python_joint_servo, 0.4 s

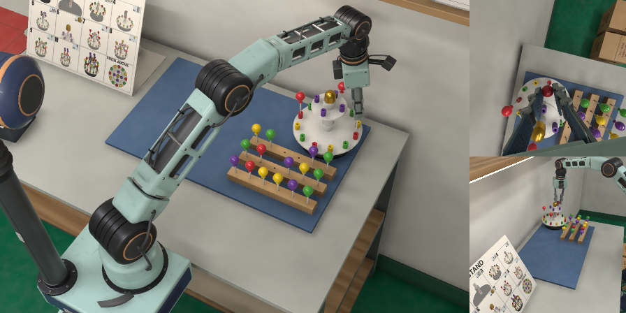R joints 18 50 -6 51 0 73 39, 653 -265 178, 7 -12 -99, -87 -49 0, 23. Torso joints 306. Base. Camera -441 -613 1421, 51 35 -78, 50 -87 -6
arm.servo_j([0.317, 0.868, -0.109, 0.896, -0.003, 1.269, 0.676])
arm.gripper.move(0.023)
torso.move(0.306)
base.move(0.000, 0.000, 0.000)

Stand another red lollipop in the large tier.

arm.servo_j([0.319, 0.872, -0.109, 0.905, -0.003, 1.257, 0.675])
arm.gripper.move(0.020)
